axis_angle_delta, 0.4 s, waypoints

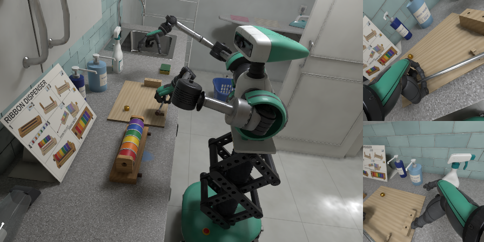R 553 -413 1114, -1 64 -77, 100 1 0, 96, tips 15 -12 123, 24 105 124, 6 106 125, -10 40 66, -21 39 60. L 431 -117 957, 0 0 -100, -100 0 0, 0, tips 17 -35 106, 20 -54 108, 6 -45 63, -10 -41 57, -22 -41 51. Base. Camera 366 1059 1725, -3 -81 -59, -99 -5 13

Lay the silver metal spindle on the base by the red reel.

right position: 0.0 0.1 -0.1; rotation: 0.19 -0.37 0.91 0.2; thumb: 0.0 0.0 0.0; index: 0.0 0.1 -0.1; middle: 0.0 0.0 0.0; ring: 0.0 0.0 0.0; little: 0.0 0.0 0.0
left position: 0.0 0.6 2.2; rotation: -0.87 0.50 -0.04 0.5; thumb: 0.1 -0.7 -0.3; index: 0.0 0.8 -0.4; middle: 0.0 0.0 0.0; ring: 0.0 -0.2 -0.1; little: 0.1 0.1 0.0
base: 0.0 0.0 0.0
